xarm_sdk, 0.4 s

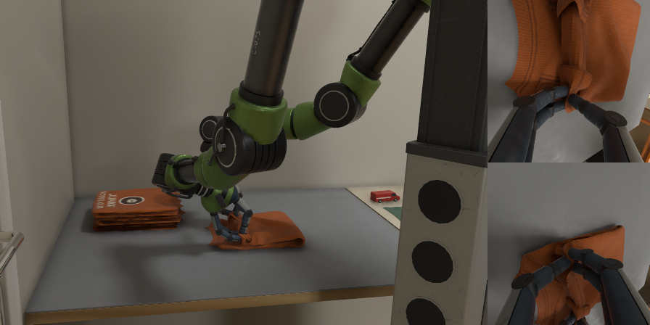R 550 -93 838, -30 -36 -88, -53 -71 47, 0, tips 0 -6 142, 12 7 145, -12 8 145. L 429 -7 838, -18 -44 -88, -50 -73 47, 0, tips 0 7 142, 12 -9 145, -12 -9 145. Base. Camera -412 794 1307, 70 -67 -24, -69 -72 2
right.set_servo_cartesian([549.7, -93.1, 838.1, 152.2, 1.2, -37.6])
right.set_gripper_position(0)
right.move_thumb(0.0, -5.7, 141.5)
right.move_index(11.5, 7.4, 144.8)
right.move_middle(-11.5, 8.4, 145.4)
left.set_servo_cartesian([428.8, -7.5, 837.9, 152.1, -5.0, -31.8])
left.set_gripper_position(0)
left.move_thumb(0.0, 7.2, 142.1)
left.move_index(11.5, -8.7, 144.8)
left.move_middle(-11.5, -9.3, 144.7)
base.move(0.0, 0.0, 0.0)

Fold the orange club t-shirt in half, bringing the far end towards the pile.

right.set_servo_cartesian([541.2, -103.7, 858.4, 154.6, 1.8, -37.5])
right.move_thumb(0.0, 9.8, 133.5)
right.move_index(11.5, -7.1, 137.5)
right.move_middle(-11.5, -7.1, 138.0)
left.set_servo_cartesian([420.0, -17.3, 857.8, 154.7, -5.5, -31.5])
left.move_thumb(0.0, -9.2, 133.7)
left.move_index(11.5, 5.0, 137.7)
left.move_middle(-11.5, 5.7, 137.7)
